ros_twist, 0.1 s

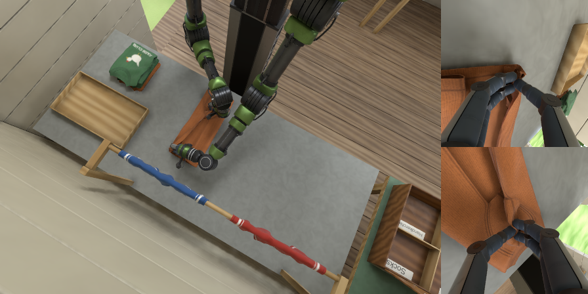R 299 8 49, -18 -48 -86, -30 -80 52, 0, tips 0 -6 145, 12 6 146, -12 5 145. L 583 -49 29, 2 -61 -79, 2 -79 61, 0, tips 0 7 146, 12 -5 147, -12 -5 147. Base. Camera 726 236 1157, -23 -8 -97, -50 86 5

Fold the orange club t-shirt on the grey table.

right_twist: {linear: {x: 0.002, y: 0.026, z: -0.027}, angular: {x: -0.05, y: 0.01, z: -0.06}}
right_gripper: {position: 0.000}
right_thumb: {thumb_x: 0.000, thumb_y: 0.000, thumb_z: 0.000}
right_index: {index_x: 0.000, index_y: 0.000, index_z: 0.000}
right_middle: {middle_x: 0.000, middle_y: 0.000, middle_z: 0.000}
left_twist: {linear: {x: -0.008, y: 0.011, z: -0.007}, angular: {x: -0.16, y: 0.01, z: 0.00}}
left_gripper: {position: 0.000}
left_thumb: {thumb_x: 0.000, thumb_y: 0.000, thumb_z: 0.000}
left_index: {index_x: 0.000, index_y: 0.000, index_z: 0.000}
left_middle: {middle_x: 0.000, middle_y: 0.000, middle_z: 0.000}
cmd_vel: {linear: {x: 0.000, y: 0.000}, angular: {z: 0.00}}
